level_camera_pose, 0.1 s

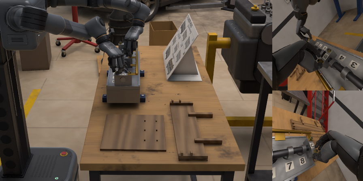R -88 678 1558, 5 100 -6, 69 -7 -72, 20, tips 17 28 123, 25 64 124, 6 65 124, -13 40 63. L -30 672 1766, -2 100 -6, 36 6 93, 19, tips 17 -29 123, 25 -65 124, 6 -64 124, -13 -40 63. Base. Camera 865, 0 45 89, 100 0 0
R478669639505600494569493428020t500500500i500500500m500500500r500500500 L493668691498600494536506593019t500500500i500500500m500500500r500500500 B500500500

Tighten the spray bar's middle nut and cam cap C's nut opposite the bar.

R478669639506600496590493456020i500501501r500500503 L492668691500600493502507600020i500500501m500499501r500500503
